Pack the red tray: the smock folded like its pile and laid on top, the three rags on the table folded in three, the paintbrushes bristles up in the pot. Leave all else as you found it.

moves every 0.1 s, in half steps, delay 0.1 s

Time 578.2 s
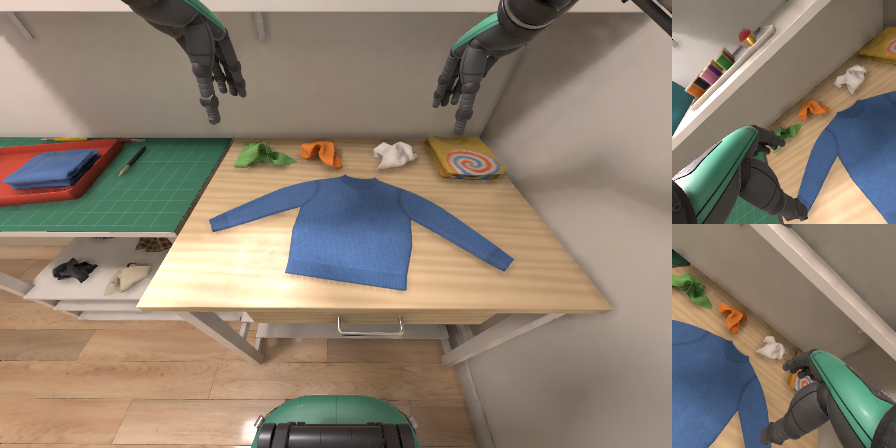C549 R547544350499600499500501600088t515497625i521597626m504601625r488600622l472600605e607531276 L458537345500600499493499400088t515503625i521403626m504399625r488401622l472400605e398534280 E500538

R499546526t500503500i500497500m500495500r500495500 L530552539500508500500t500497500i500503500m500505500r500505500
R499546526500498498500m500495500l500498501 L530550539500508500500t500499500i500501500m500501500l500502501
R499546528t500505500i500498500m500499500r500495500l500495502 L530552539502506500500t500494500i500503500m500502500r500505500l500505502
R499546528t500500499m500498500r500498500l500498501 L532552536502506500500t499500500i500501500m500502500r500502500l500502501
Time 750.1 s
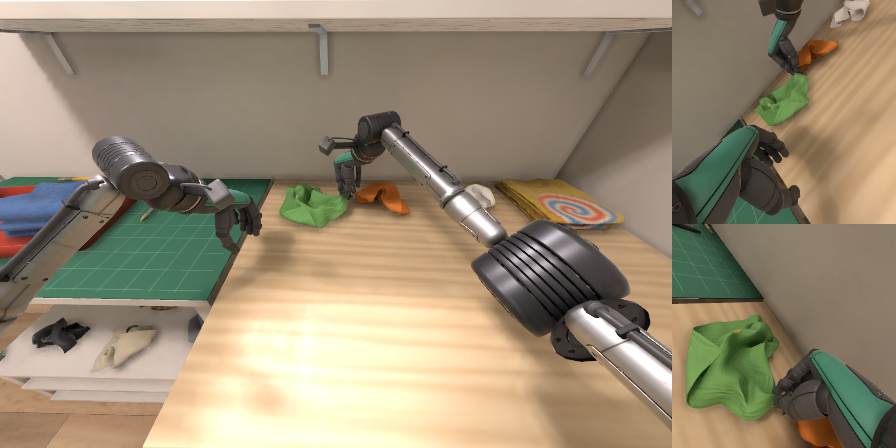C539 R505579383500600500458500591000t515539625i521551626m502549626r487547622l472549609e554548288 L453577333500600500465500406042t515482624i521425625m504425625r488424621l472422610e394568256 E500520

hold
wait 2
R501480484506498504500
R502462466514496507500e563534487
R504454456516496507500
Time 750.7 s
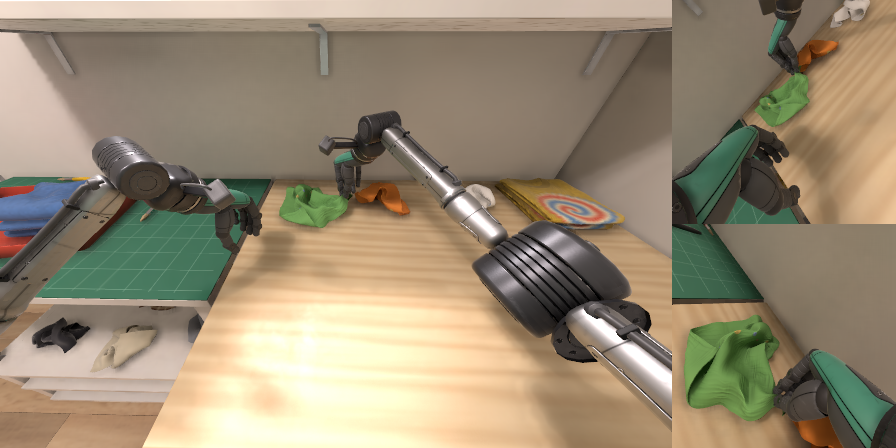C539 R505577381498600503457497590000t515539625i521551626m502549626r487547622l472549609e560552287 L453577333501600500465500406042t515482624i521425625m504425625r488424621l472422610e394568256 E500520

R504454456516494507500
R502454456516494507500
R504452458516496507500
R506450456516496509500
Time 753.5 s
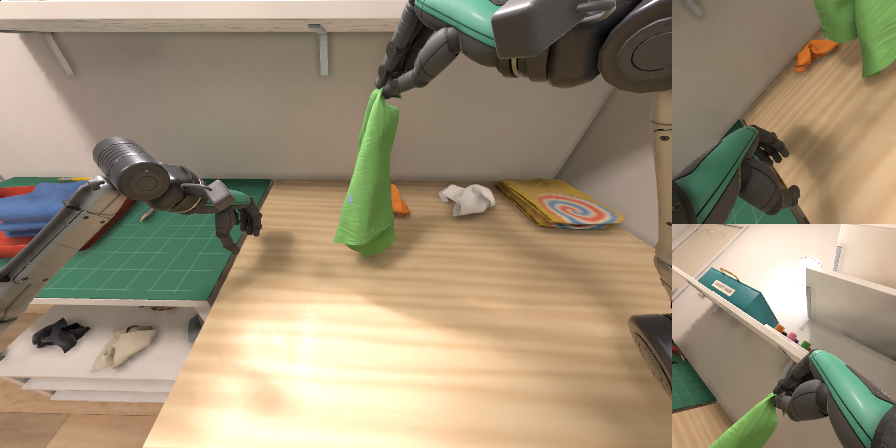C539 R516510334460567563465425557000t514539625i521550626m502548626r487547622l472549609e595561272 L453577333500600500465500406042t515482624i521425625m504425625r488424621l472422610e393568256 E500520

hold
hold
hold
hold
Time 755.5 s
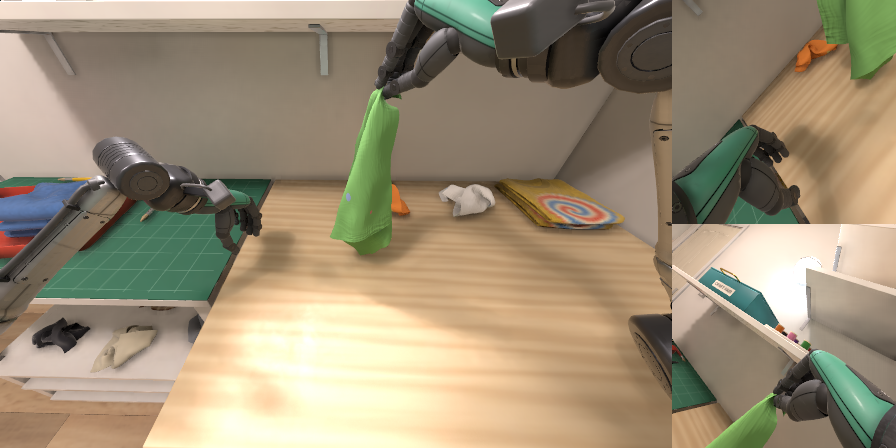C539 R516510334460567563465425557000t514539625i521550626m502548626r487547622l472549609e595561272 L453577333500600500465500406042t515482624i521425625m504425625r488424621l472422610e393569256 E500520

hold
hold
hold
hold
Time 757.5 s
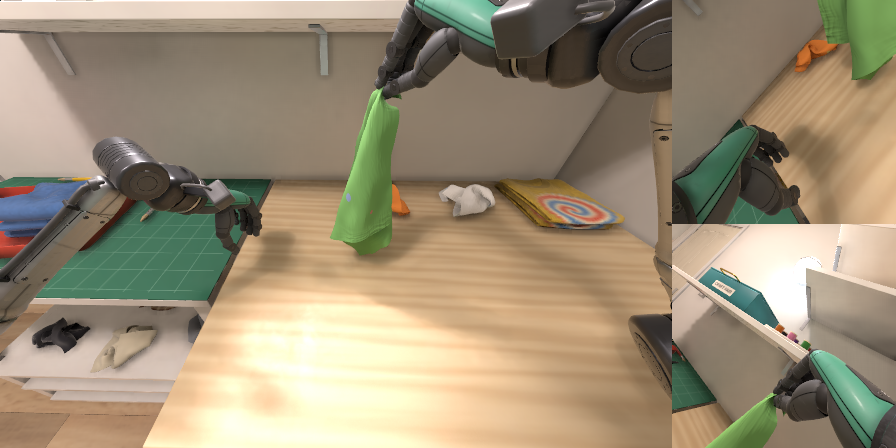C539 R516510334460567563465425557000t514539625i521550626m502548626r487547622l472549609e595561272 L453577333500600500465500406042t515482624i521425625m504425625r488424621l472422610e393569256 E500520

hold
hold
hold
hold
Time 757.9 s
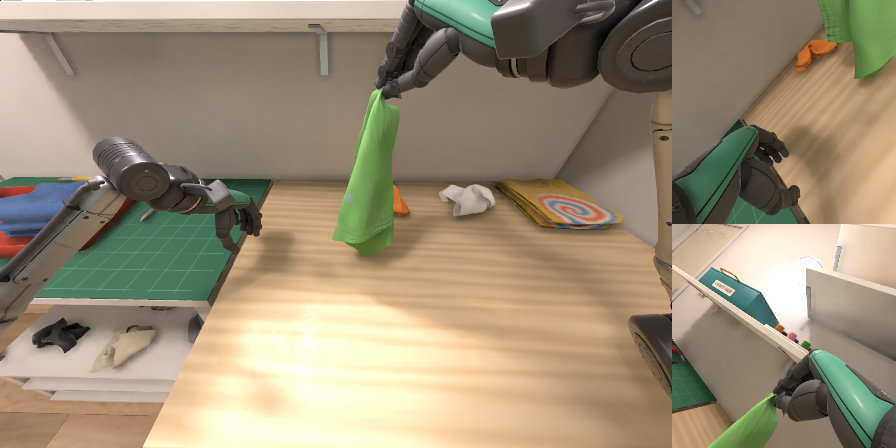C539 R516510334460567563465425557000t514539625i521550626m502548626r487547622l472549609e595561272 L453577333500600500465500406042t515482624i521425625m504425625r488424621l472422610e393569256 E500520

hold
hold
hold
hold
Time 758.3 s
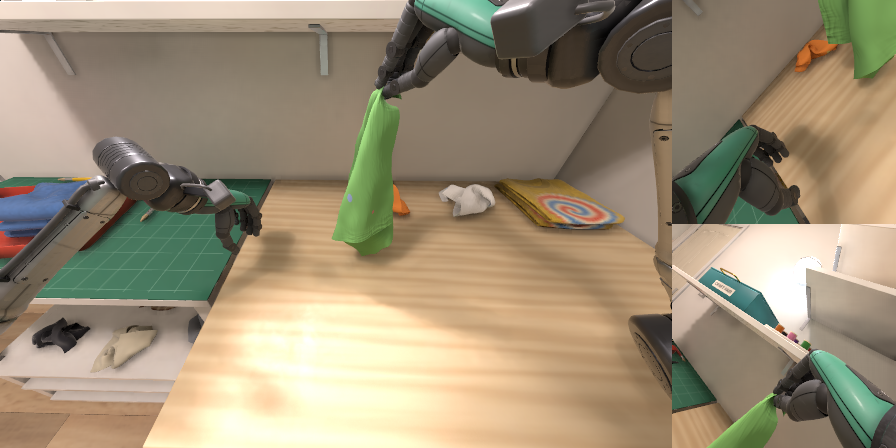C539 R516510334460567563465425557000t514539625i521550626m502548626r487547622l472549609e595561272 L453577333500600500465500406042t515482624i521425625m504425625r488424621l472422610e393569256 E500520

hold
hold
hold
hold
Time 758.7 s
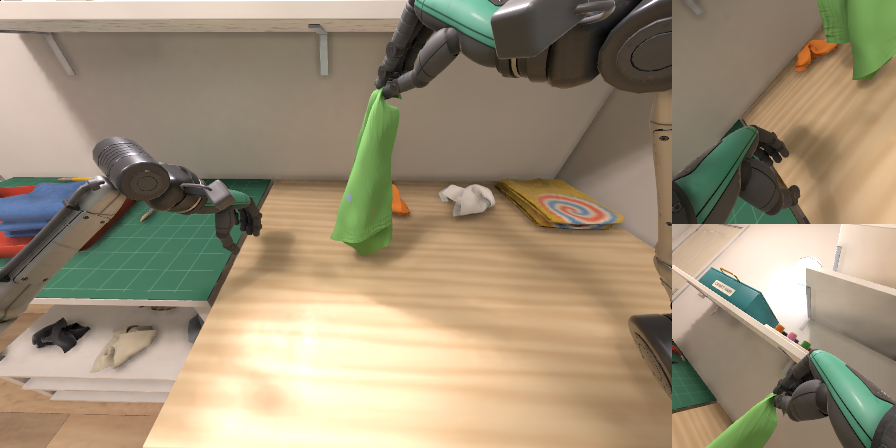C539 R516510334460567563465425557000t514539625i521550626m502548626r487547622l472549609e595561272 L453577333500600500465500406042t515482624i521425625m504425625r488424621l472422610e393569256 E500520

hold
hold
hold
hold
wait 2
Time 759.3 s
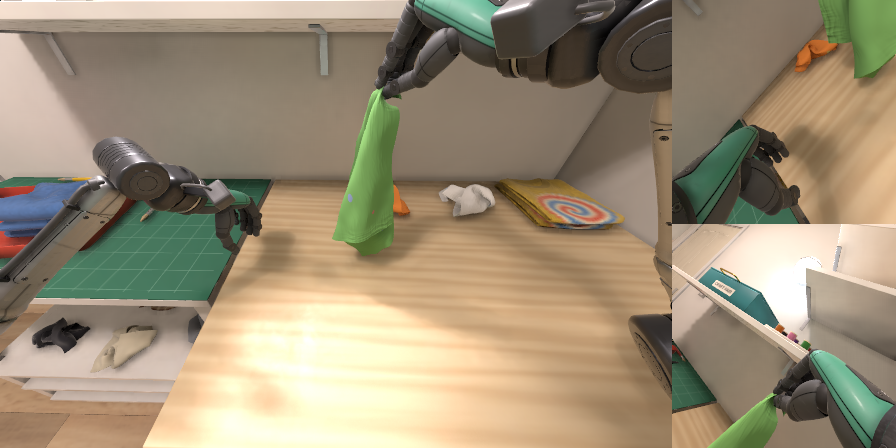C539 R516510334460567563465425557000t514539625i521550626m502548626r487547622l472549609e595561272 L453577333500600500465500406042t515482624i521425625m504425625r488424621l472422610e393569256 E500520

hold
hold
hold
hold
R502498500500488500500 L508490500495498488500i500499500m500499500r500499500l500499500
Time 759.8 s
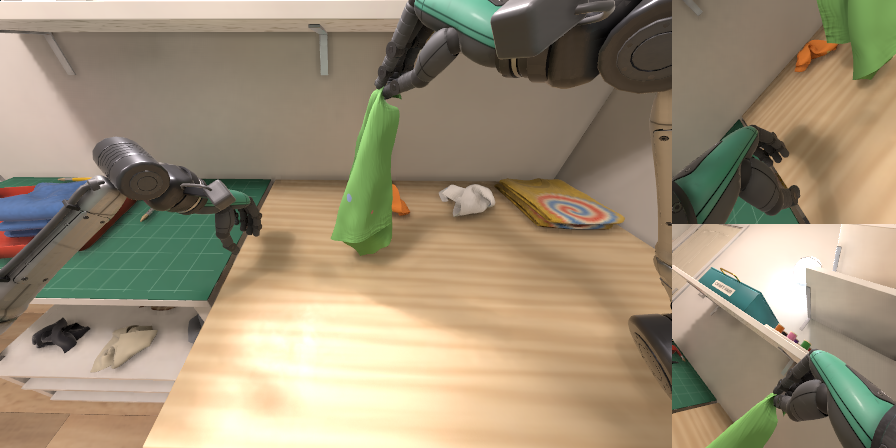C539 R516510334460567563465425557000t514539625i521550626m502548626r487547622l472549609e595561272 L453577333500600500465500406042t515482624i521425625m504425625r488424621l472422610e393569256 E500520

R502498500500478498500 L516482501493494478500t500501500m500498500
R504498502498472498500 L520478501493492472500i500499500
R502498502498472498500 L518480501493492472500t500502500i500498500m500498500r500498500l500498500
R502496502500472500500 L518480501492492470500
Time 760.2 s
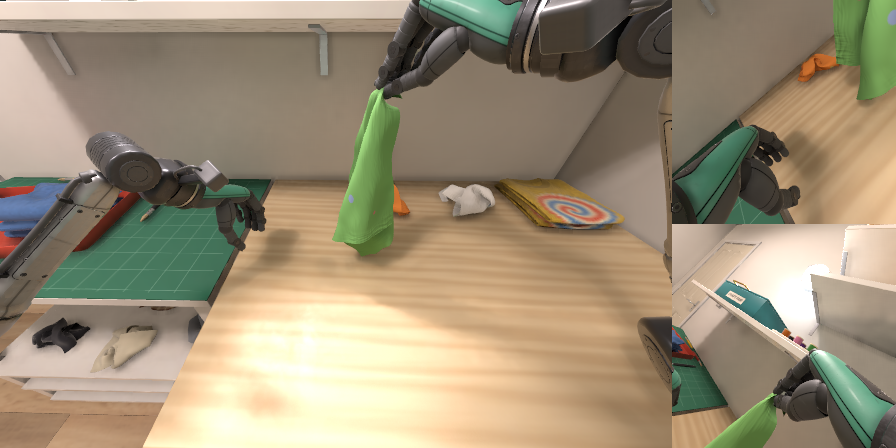C539 R516509334451568554454427550000t514539625i521550626m502548626r487547622l472549609e597561271 L457573334519598496470502405045t515483624i521423625m504423625r488423621l472421610e395570257 E500520

R502498502500472500500 L518478501492494470500t500502500i500498500m500498500r500498500
R504498502500472500500 L518480499493494472500m500499500
R504498502498472498500 L520480501493492472500t500502500i500498500m500499500r500498500l500498500
R502498502498472498500 L520480501491492472500i500499500m500499500r500499500
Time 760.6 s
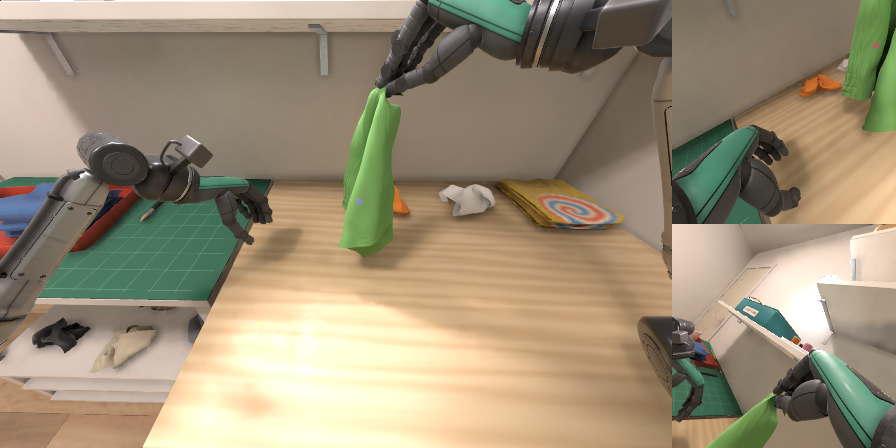C539 R516509335442568545446427541000t514539625i521550626m502548626r487547622l472549609e596561271 L462569334537593494475503403048t515484624i521422625m504421625r488421621l472420610e396572257 E500520

R500496502500472498500 L518480501491492472500t500502500i500498500m500498500r500498500
R502496502500472500500 L520480499493492472500i500499500r500499500
R502496502500472500500 L520482499493494472500t500502500i500498500m500498500r500498500l500498500
R502498502498472498500 L520482499493494472500r500499500
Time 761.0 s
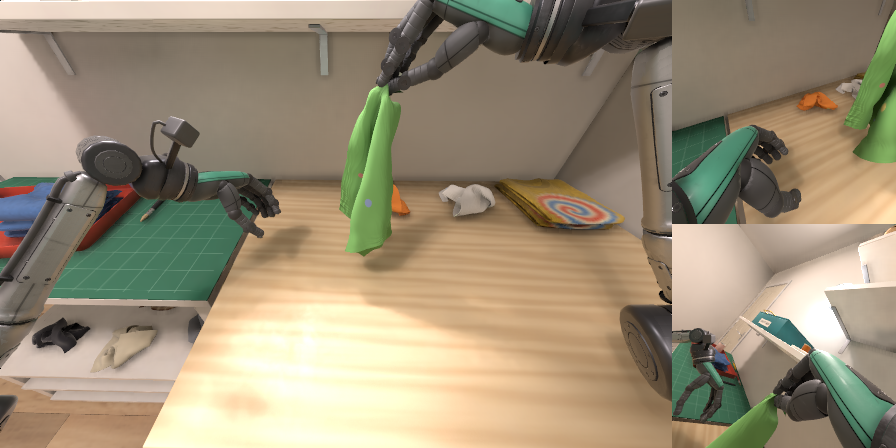C539 R516509334434569531438427529000t514539625i521550626m502548626r487547622l472549609e593560274 L467564334555583492481503402052t515486624i521420625m504420625r488419621l472418610e399576256 E500520

R500498502498472498500 L520482501493492472500t500502500i500498500r500498500
R500498504500474498500 L520480501493492472500i500499500m500499500r500499500
R500498504500474498500 L520482499493494472500t500502500i500499500m500498500r500498500l500499500
R500498502500472498500 L520480499493492472500i500499500
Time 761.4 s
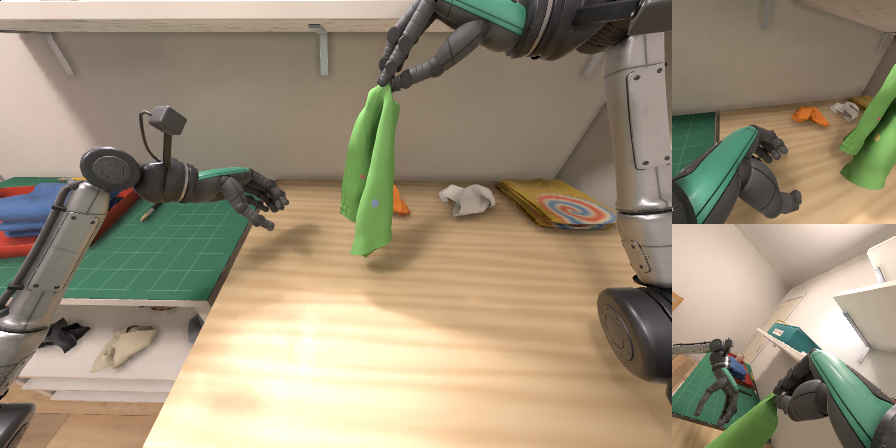C539 R516509335430570516432428515000t514539625i521550625m502548626r487547622l472549609e587557278 L472560335573568492487502401056t515488624i521418625m504418625r488417621l472416610e403580255 E500520

R500498502498474498500 L520484499493492472500
R500498502498484498500 L512488499495496482500
hold
hold
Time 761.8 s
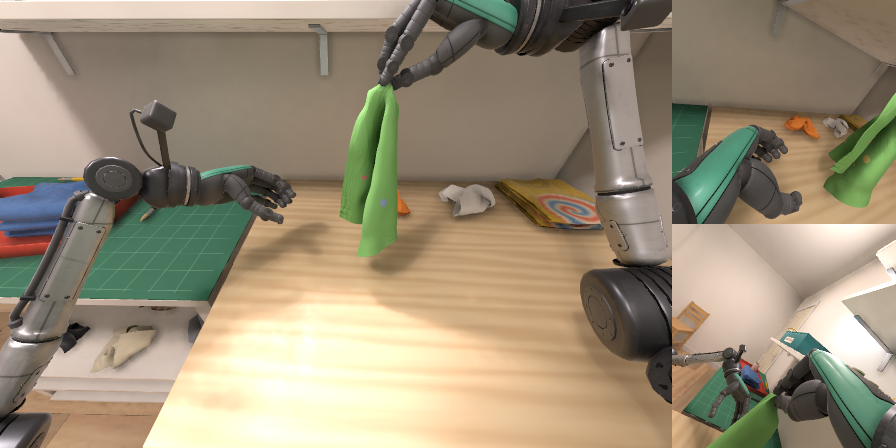C539 R516508335429571506430429507000t513539625i521550625m502548626r487547622l472549609e583554281 L475557335582557492491500400057t515489624i521417625m504417625r488416621l472415610e405583254 E500520

hold
hold
hold
hold
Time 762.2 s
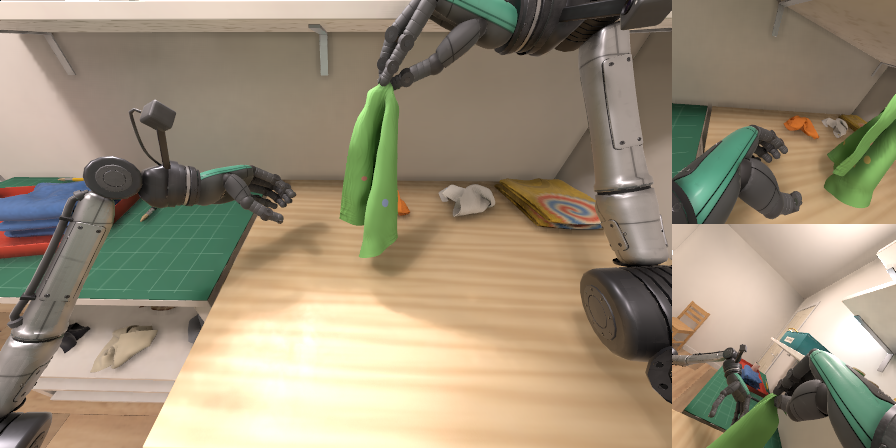C539 R516508335429571506430429507000t513539625i521550625m502548626r487547622l472549609e583554281 L475557335582557492491500400057t514489624i521417625m504417625r488416621l472415610e405583254 E500520

hold
hold
hold
hold
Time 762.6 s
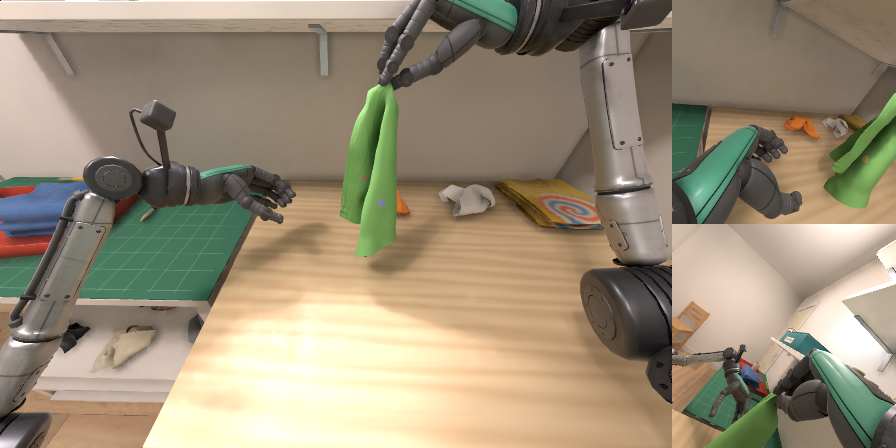C539 R516508335429571506430429507000t514539625i521550625m502548626r487547622l472549609e583554281 L475557335582557492491500400057t515489624i521417625m504417625r488416621l472415610e405583254 E500520

hold
hold
hold
hold
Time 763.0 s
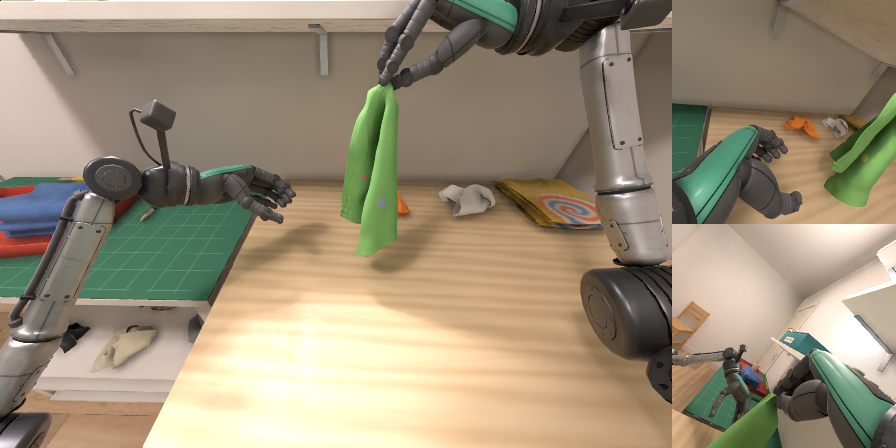C539 R516508335429571506430429507000t514539625i521550625m502548626r487547622l472549609e584554281 L475557335582557492491500400057t514489624i521417625m504417625r488416621l472415610e405583254 E500520

hold
hold
hold
hold
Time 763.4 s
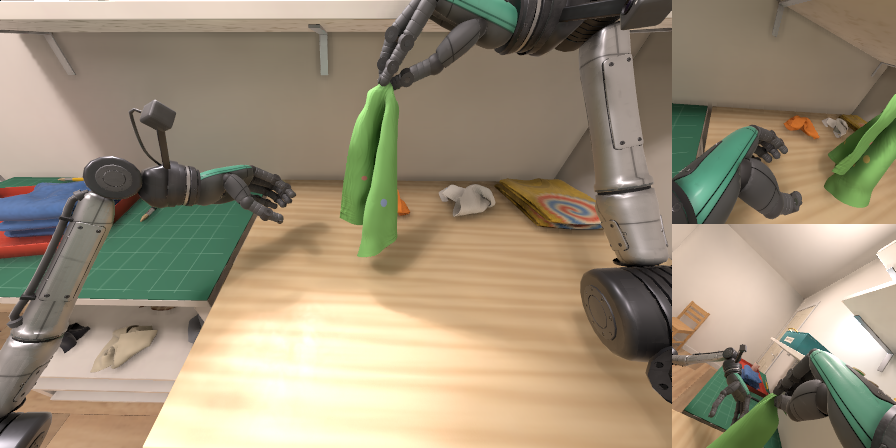C539 R516508335429571506430429507000t514539625i521550625m502548626r487547622l472549609e584554281 L475557335582557492491500400057t514489624i521417625m504417625r488416621l472415610e405583254 E500520

hold
R500500500 L500502500
R500502500
Re501494490 L500502500e501490490
R500502500e501486484 Le503480482
Re499480478 Le505472474
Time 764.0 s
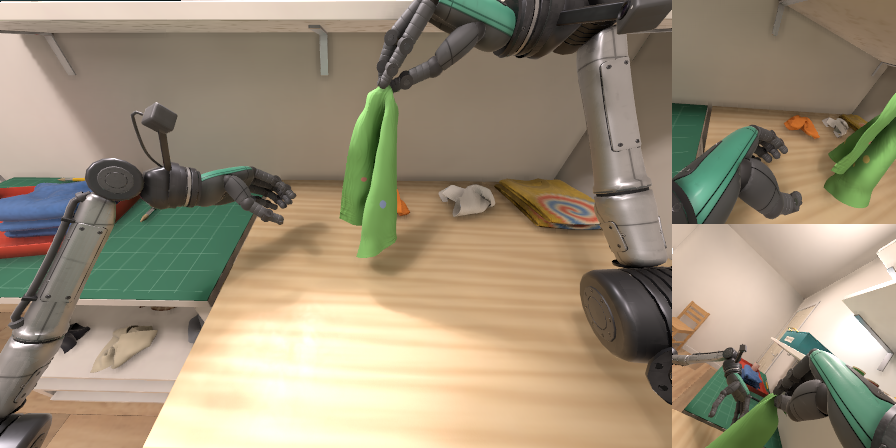C538 R516511336429571506430429507000t513539625i521550625m502548626r487547622l472549609e584554280 L475559336582557492491500400057t515489624i521417625m504417625r488416621l472415610e405583253 E500520

Re499482476 Le505472472
Re499476476 L500504500e505468472
Re497474474 Le505464472
Re497472474 Le507462472
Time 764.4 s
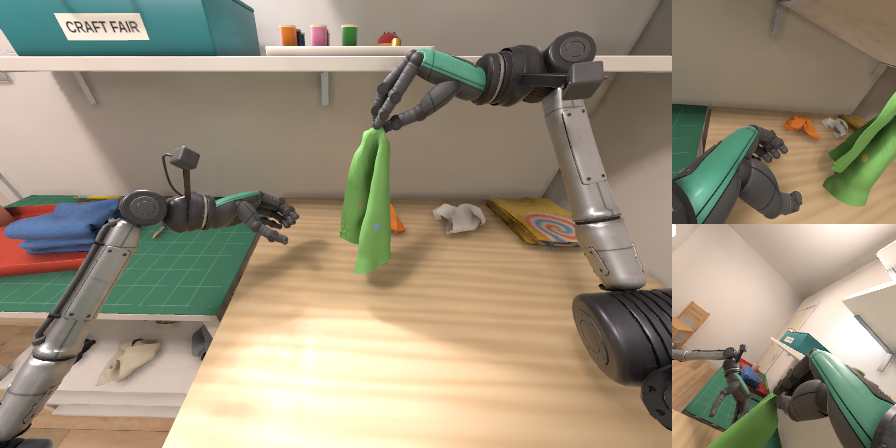C536 R516520340429570506430429507000t513539625i521550625m502548626r487547622l472549609e584560281 L475568340582557492490500400057t515489624i521417625m504417625r488416621l472415610e406588254 E500520

R500500500e497472476 Le507464476
R500500500e497474480 L502500498e505468480
R500500500e497478484 Le505472484
R500498500e497482486 L500498500e505478488
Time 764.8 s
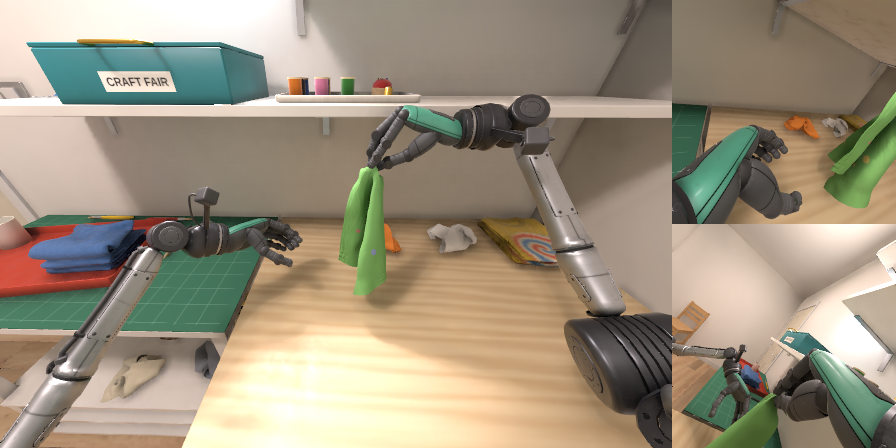C532 R516532346429570506430429507000t513539625i521550625m502548626r487547622l472549609e583566281 L475581346582557492490500400057t515489624i521417625m504417625r488416621l472415610e408591254 E500520

Re498486492 Le504484492
hold
hold
hold
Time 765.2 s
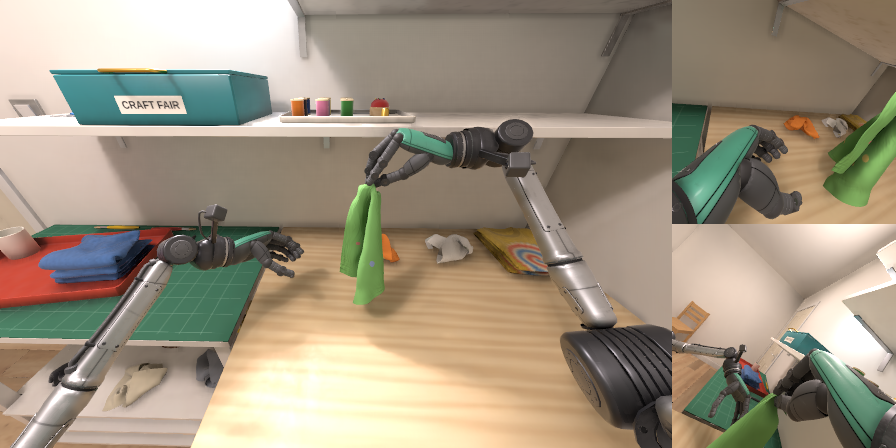C531 R516536348429570506430429507000t514539625i521550625m502548626r487547622l472549609e583568282 L475585348582557492490500400057t515489624i521417625m504417625r488416621l472415610e409593255 E500520

hold
hold
hold
hold
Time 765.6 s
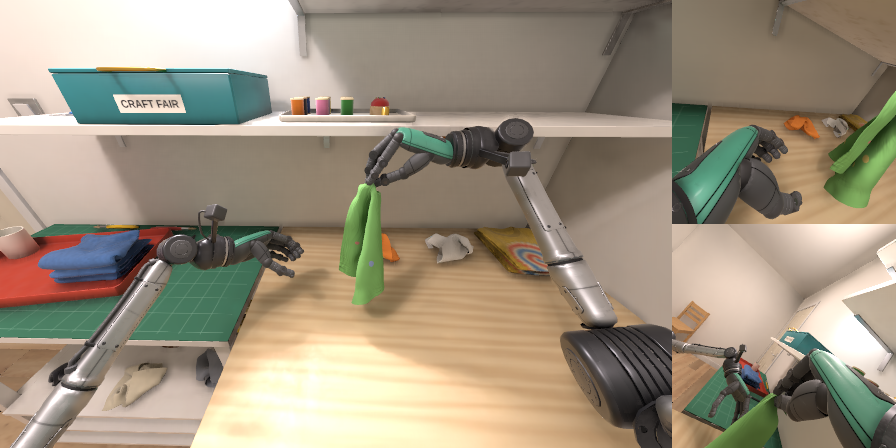C531 R516536348429571506430429507000t514539625i521550625m502548626r487547622l472549609e583568282 L475585348582557492491500400057t515489624i521417625m504417625r488416621l472415610e409593255 E500520

hold
L500498500
hold
hold
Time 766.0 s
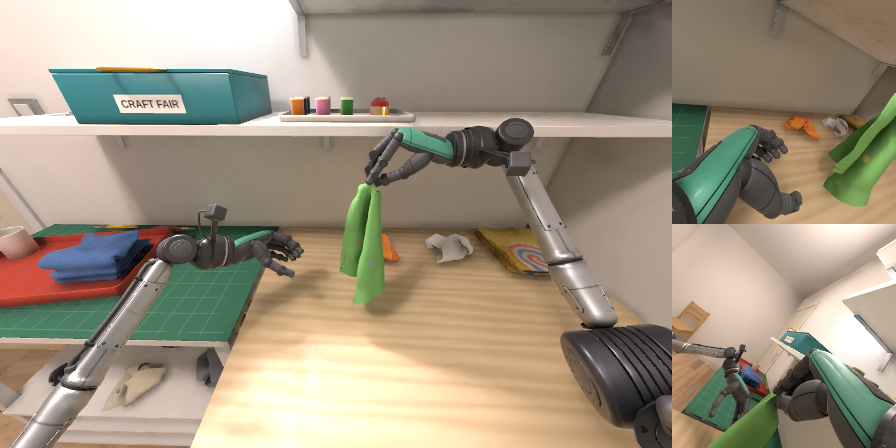C531 R516536348429571506430429507000t514539625i521550625m502548626r487547622l472549609e583568282 L475585348582557492491500400057t515489624i521417625m504417625r488416621l472415610e409593255 E500520

hold
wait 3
L526490491500498506500t500497500i500502500m500502500r500502500
L549480483501496514500t501495500m500501500r500506500l501506500
L561474481503496518500t501485499i500507500m500504499r500506500
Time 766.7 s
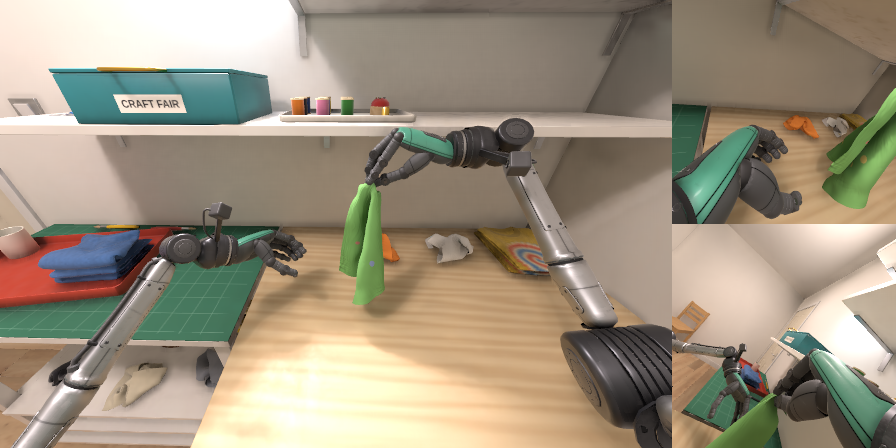C531 R516536348429571506430429507000t514539625i521550625m502548626r487547622l472549609e583568282 L480583347579561493492499400054t515487624i521419625m504418625r488419621l472416610e410593256 E500520

L559478483503496518500t500496500i500504500m500505500r500503500l500502499
L555482483503496516500t500497500i500505500m500505500r500504500l500503499
R500498500 L551488485503496512500i500504500m500504500r500504500l500503500
L544496490500498508500t500499500i500501500m500501500
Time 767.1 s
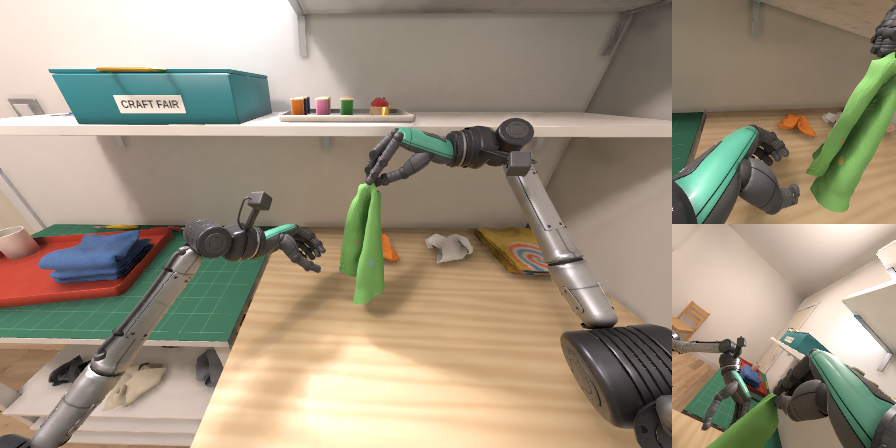C531 R516536348429571506430429507000t514539625i521550625m502548626r487547622l472549609e583568282 L492580344572570496495500400042t515480624i521425625m504423625r488424621l473422609e414591262 E500520

L538504494t500492499i500503499m500501499l500502500
L532510496t500501500i500501500m501500500
L530512496t500497500i500504500m500502500r500501500
L530514496t500503501i500500501m500501501
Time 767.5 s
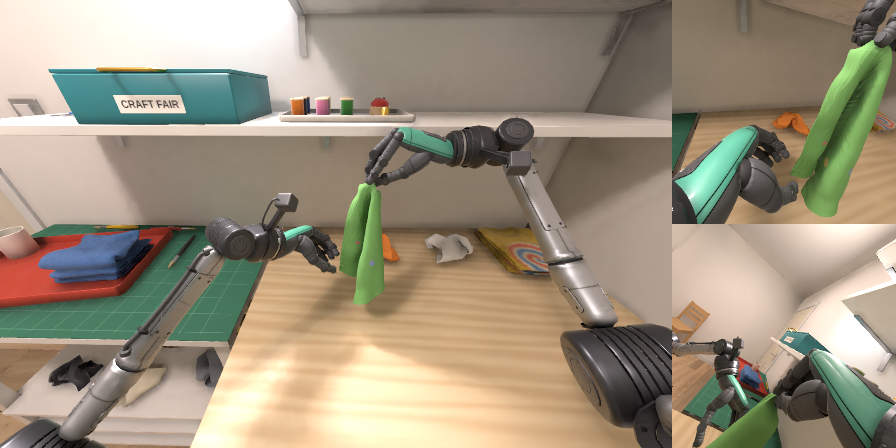C531 R516536348429571506430429507000t514539625i521550625m502548626r487547622l472549609e583568282 L499582344571571496495499400037t515478624i521427625m504424625r488426621l473424609e418592264 E500520

L526514499t500499500m499500500
L516508499t500502500i500499500m500502500
L506502500
hold
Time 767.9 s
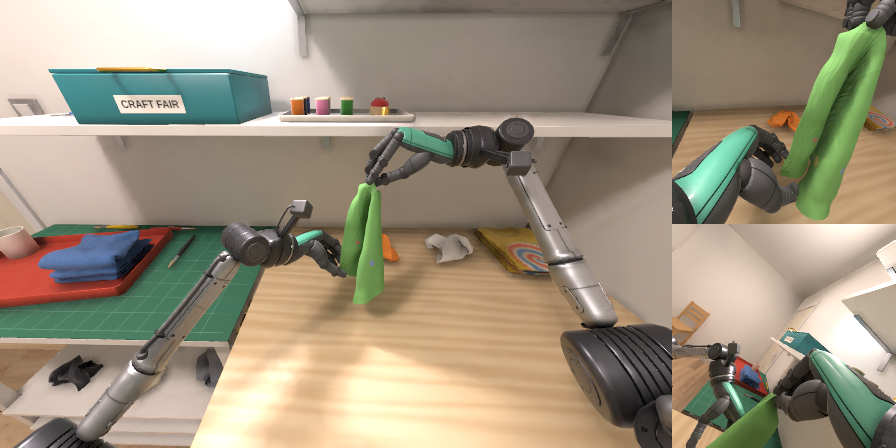C531 R516536348429570506430429507000t514539625i521550625m502548626r487547622l472549609e583568282 L502584344571571496495499400037t515478624i521427626m504426625r488427621l473424609e420592264 E500520

hold
Lt500498500i500503500m500502500r500503500l500503500
Lt500496500i500505500m500505500r500505500l500505500
Li500505500r500505500l500505500
Lt500496500i500505500m500505500r500505500l500505500
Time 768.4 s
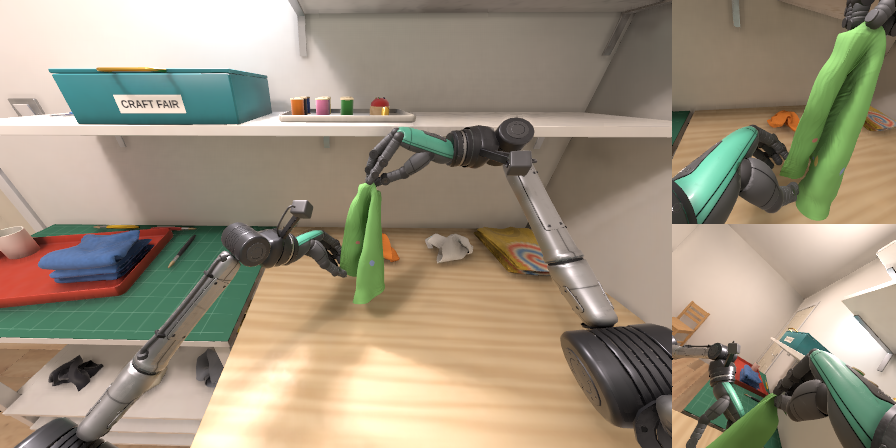C531 R516536348429570506430429507000t513539625i521550625m502548626r487547622l472549609e583568282 L503584344571571496495500400031t515477624i521431625m504430625r488430621l473428609e420592264 E500520

Li500505500m500505500r500505500l500505500
Lt500497500i500505500m500505500r500505500l500505500
Lt500497500i500505500m500505500r500505500l500505500
Lt500497500i500505500m500505500r500505500l500505500
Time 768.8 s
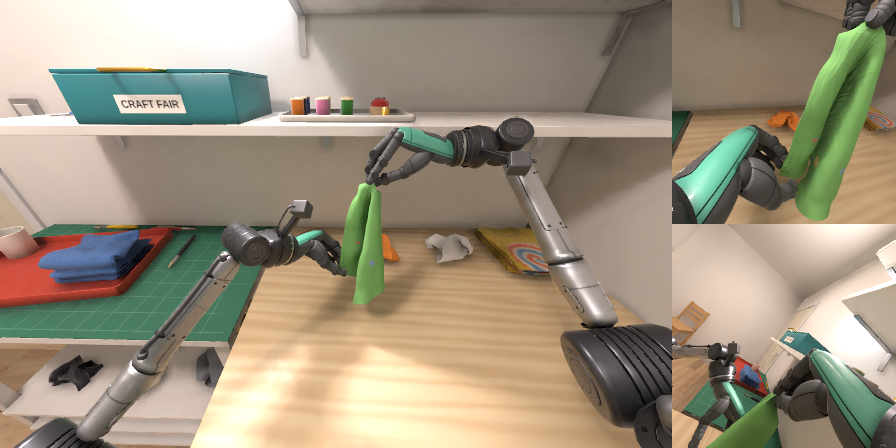C531 R516536348429570506430429507000t513539625i521550625m502548626r487547622l472549609e583568282 L503584344571571496495500400021t515473624i521438625m504437625r488437622l472435609e420592264 E500520

Lt500496500i500505500m500505500r500505500l500505500
Lt500496500i500505500m500505500r500505500l500505500
Lt500496500i500506500m500505500r500505500l500505500
Lt500496500i500506500m500505500r500505500l500505500
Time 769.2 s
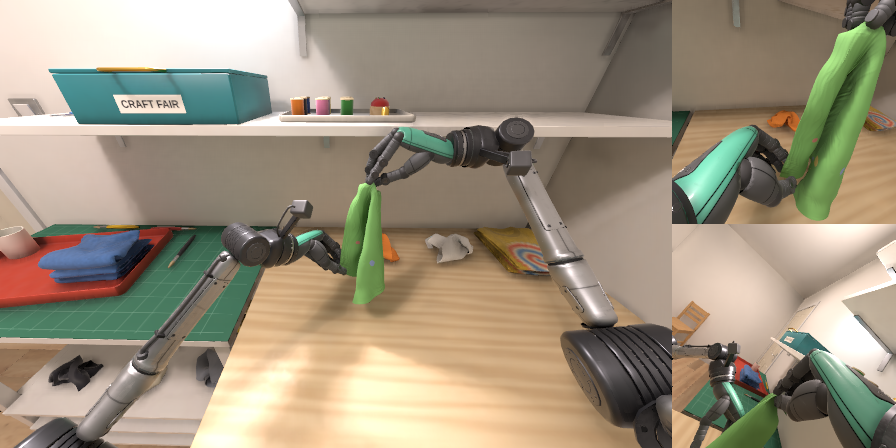C531 R516536348429570506430429507000t513539625i521550625m502548626r487547622l472549609e583568282 L503584344571571496495500400011t515469624i521443626m504443625r488443622l472440609e420592264 E500520

Lt500496500i500506500m500505500r500505500l500505500
Lt500496500m500505500r500504500l500504500
Lt500496500
Lt499496500
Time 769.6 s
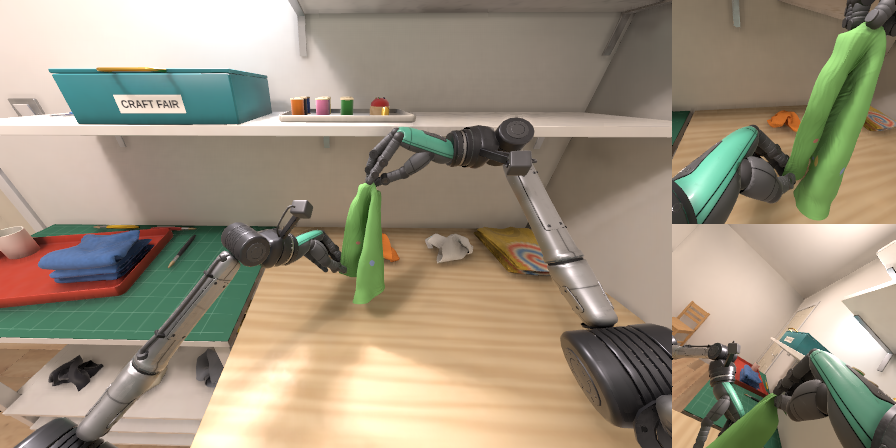C531 R516536348429570506430429507000t513539625i521550625m502548626r487547622l472549609e583568282 L503584344571571496495500400000t516464624i521449626m504449625r488449622l472446609e420592264 E500520

Lt499495500i500504499m500504500r500505500l500505500
Lt500495500
Lt500494500
Lt501495499i500502499m500502499l501501500
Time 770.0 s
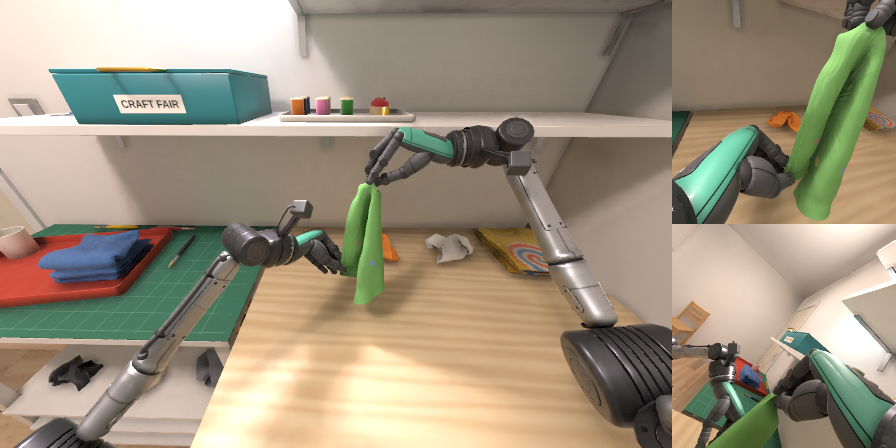C531 R516536348429570506430429507000t513539625i521550625m502548626r487547622l472549609e583568282 L503584344571571496495500400000t515463625i521450626m504451626r488453622l472451609e420592264 E500520

Lt502484495i499509497m500506497
Lt503473488i498515493m501509495
Lt504466483i497519491m501511494
hold
